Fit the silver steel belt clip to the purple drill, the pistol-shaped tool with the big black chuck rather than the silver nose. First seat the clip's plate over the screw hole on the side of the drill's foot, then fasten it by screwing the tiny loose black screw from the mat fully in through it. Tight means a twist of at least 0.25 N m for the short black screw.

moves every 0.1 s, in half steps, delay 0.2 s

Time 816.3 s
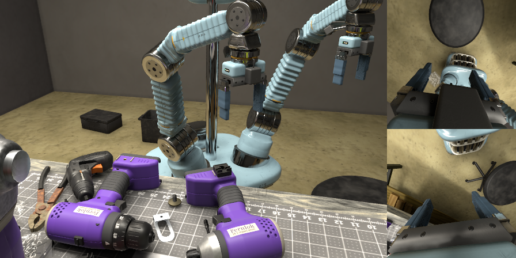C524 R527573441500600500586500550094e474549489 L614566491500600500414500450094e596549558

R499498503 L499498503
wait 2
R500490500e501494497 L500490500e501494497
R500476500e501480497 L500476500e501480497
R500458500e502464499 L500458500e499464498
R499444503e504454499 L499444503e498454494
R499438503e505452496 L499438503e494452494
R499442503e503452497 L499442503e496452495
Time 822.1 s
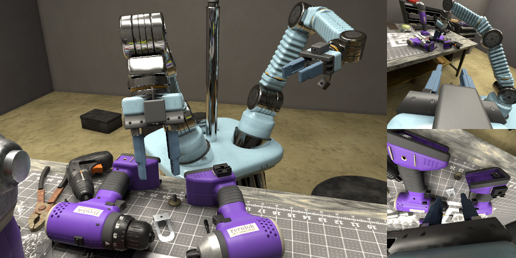C524 R483572364510593464596500527044e472545460 L559551453417521448447500585046e598527563

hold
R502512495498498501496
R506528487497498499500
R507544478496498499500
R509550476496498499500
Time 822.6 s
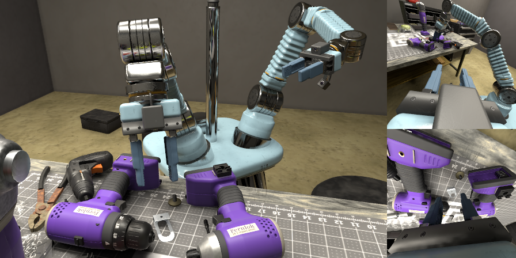C524 R483574362510592463596500527040e472545460 L559551453417521448447500585046e598527563

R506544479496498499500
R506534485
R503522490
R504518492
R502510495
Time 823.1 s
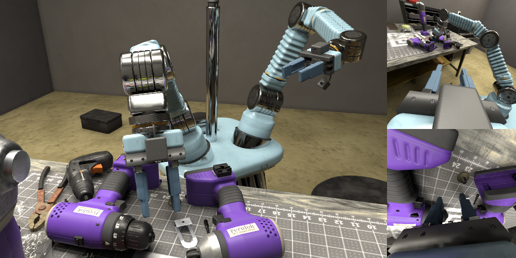C524 R484586357511591461596500528040e471547459 L559551453417521448447500585046e598527563

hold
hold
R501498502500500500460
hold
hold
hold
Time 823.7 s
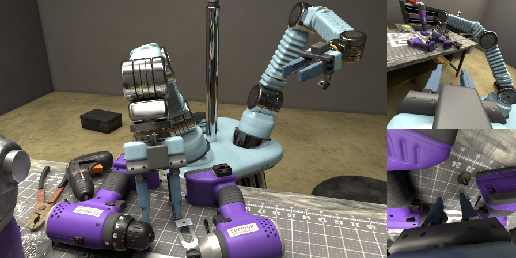C524 R485587356512591461596500528035e471547458 L559551453417521448447500585046e598527563

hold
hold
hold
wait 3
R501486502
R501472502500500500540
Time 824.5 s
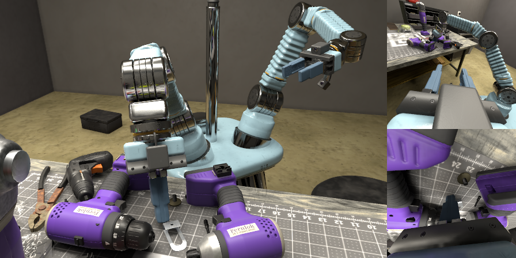C524 R485588356512591461596500528000e471547458 L559551453417521448447500585046e598527563

R505450502497500499540
R509440508496500499540
R513444508496500499528
R513460506496500499500
R510478503
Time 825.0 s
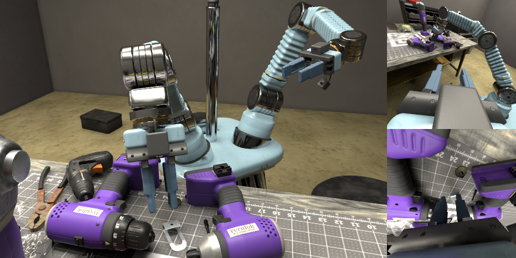C524 R486579357512591459596500528038e473548457 L559551453417521448447500585046e598527563

hold
R501494504
hold
hold
R502510495500498500496
R505524490500496500500
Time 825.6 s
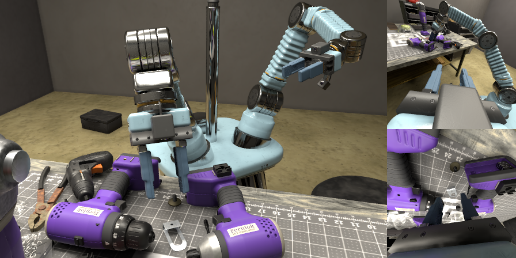C524 R487575357512590458596500528044e474548458 L559551453417521448447500585046e598527563

R507538483500494500500
R507538483498492501500
R506534485
R504524488
R505520490
